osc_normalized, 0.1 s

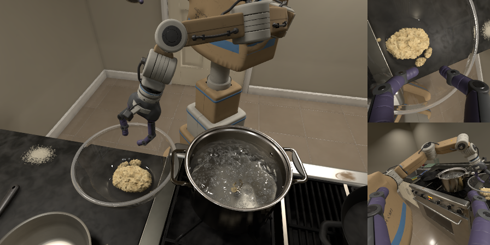R 289 -70 425, -6 100 -7, 95 4 -32, 126, tips 0 -74 146, 0 74 147. L 599 324 175, 36 -16 -92, 47 -82 33, 33, tips 0 25 146, 0 -25 147. Camera 734 814 680, -39 -62 -68, -84 54 -1

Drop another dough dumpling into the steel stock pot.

[0.000, 0.000, 0.000, 0.000, 0.000, 0.000, -1.00, 0.000, 0.000, 0.000, 0.000, 0.000, 0.000, 0.013, -0.021, -0.131, -0.017, 0.042, -0.013, 0.47, 0.000, 0.000, 0.000, 0.000, 0.000, 0.000]
